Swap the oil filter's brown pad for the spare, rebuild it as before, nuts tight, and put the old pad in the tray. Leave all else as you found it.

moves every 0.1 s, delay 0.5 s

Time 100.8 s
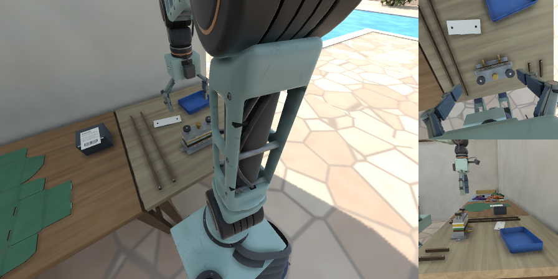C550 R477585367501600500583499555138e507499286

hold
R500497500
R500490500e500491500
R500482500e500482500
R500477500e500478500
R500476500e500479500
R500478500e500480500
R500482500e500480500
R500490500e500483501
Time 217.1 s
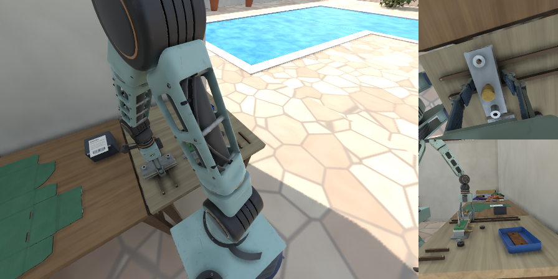C550 R438648332500600500445500584075e482508302

R500496500500500500495
R500489500
R499479500
R499471500
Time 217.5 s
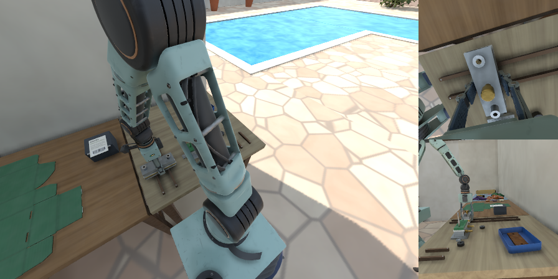C550 R437648332500600500445500584057e482508302

R500465500
R500461500
R501460501
R503462502
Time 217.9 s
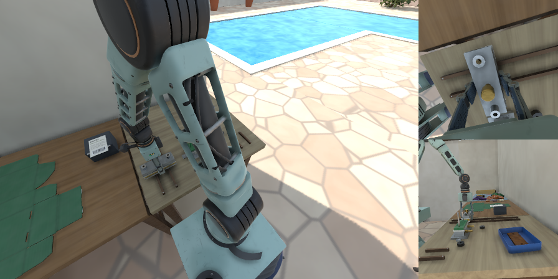C550 R438646332500600500445500584057e483507301

R507465505
R514470509
R520478513
R527486517
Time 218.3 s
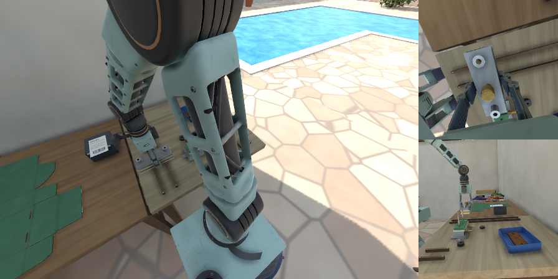C550 R437632332500600500445500584057e491503293

R530493519
R531497520
R532499521
R532500520
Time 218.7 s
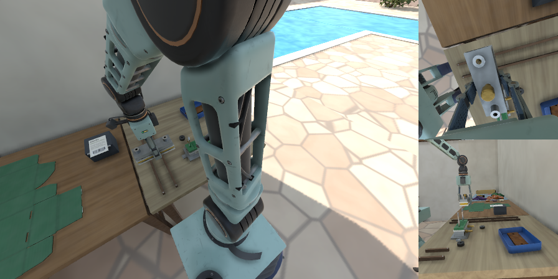C550 R442616335500600500445500584057e498500287

R532501520
R531500520
R532500520
R532500519
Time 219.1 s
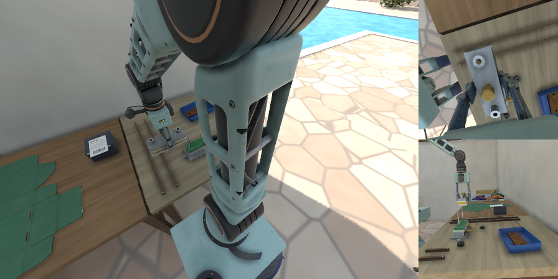C550 R455613344500600500445500584057e503499284

R530500519
R526499517
R522499514
R517499510
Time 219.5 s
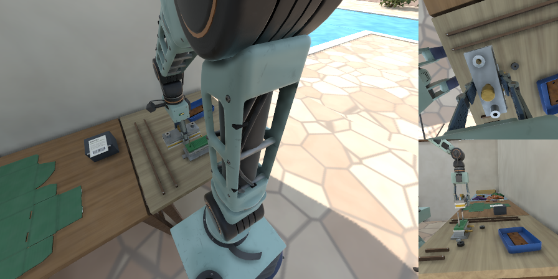C550 R469614353500600500445500584057e505499286

R510499506
hold
hold
hold
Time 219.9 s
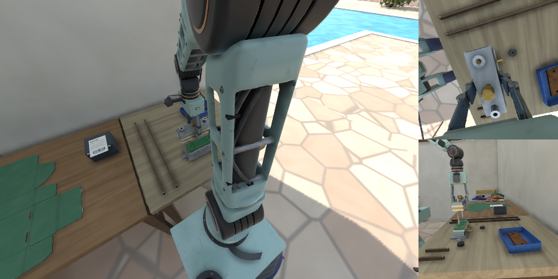C550 R482615361500600500445500584057e505500289

hold
hold
R500500500
R500502500
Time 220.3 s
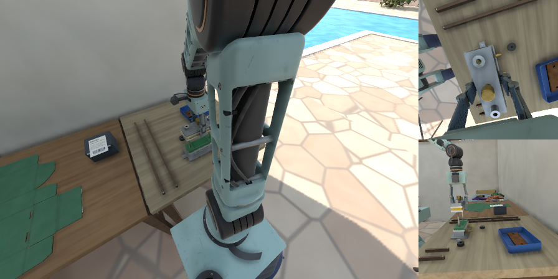C550 R485615363500600500445500584057e506500290

R500503500
R500503500
R500504500
R500504500
R500503500
R500503500
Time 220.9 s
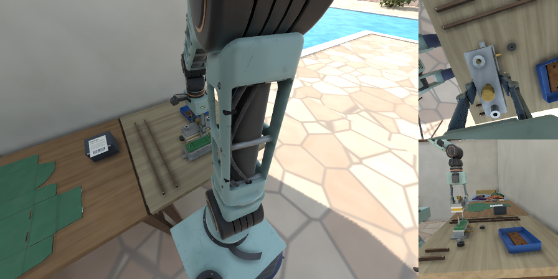C550 R485616363500600500445500584057e505500291

R500504500
R500504500
R501503499
R501503499
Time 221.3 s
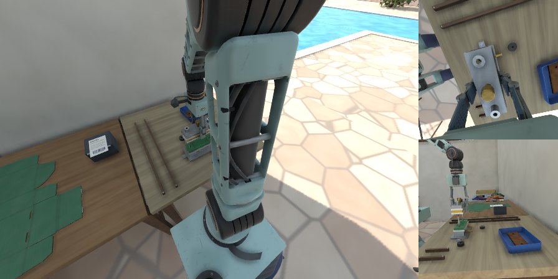C550 R485618363500600500445500584057e505500292

R500503500
R500504500
R500504500
R500503500
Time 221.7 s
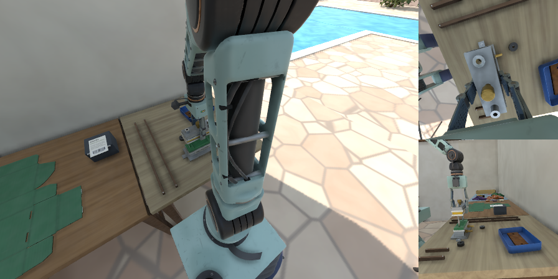C550 R485621363500600500445500584057e504501293

R500503500
R500504499
R500504499
R500503500
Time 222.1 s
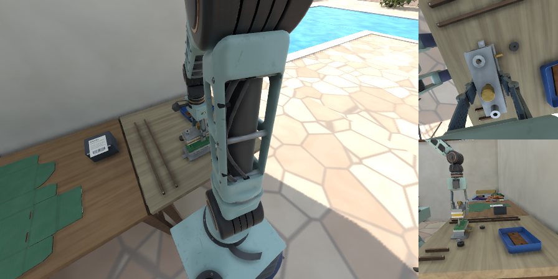C550 R485623363500600500445500584057e504501294

R500503500
R500503500
R500503500
R500504500
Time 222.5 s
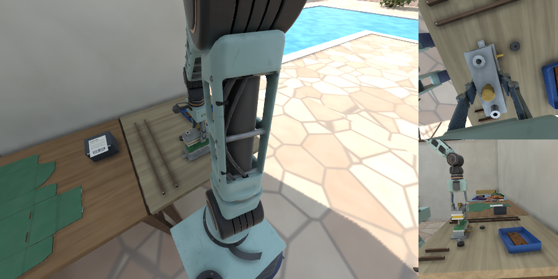C550 R485625363500600500445500584057e504501296

R500503500
hold
hold
hold
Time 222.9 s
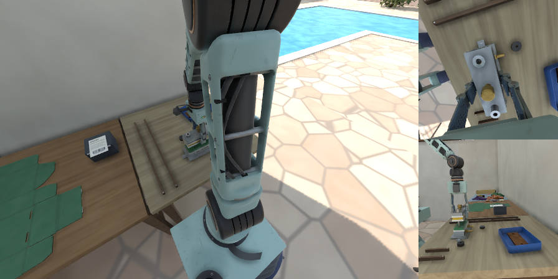C550 R485627363500600500445500584057e503502297

R500503500
R500508500
R500510500
R500509499
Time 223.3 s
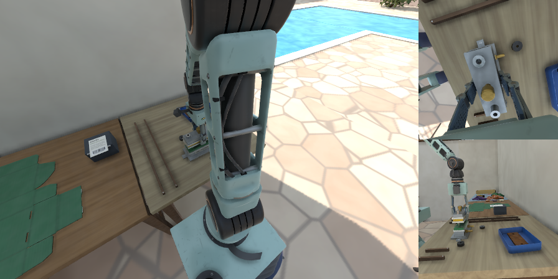C550 R485629363500600500445500584057e503502298

R500509499
R500507500
R500504500
hold
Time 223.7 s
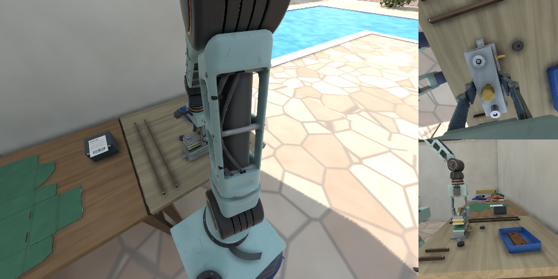C550 R485632363500600500445500584057e502503300

hold
hold
hold
R500498500
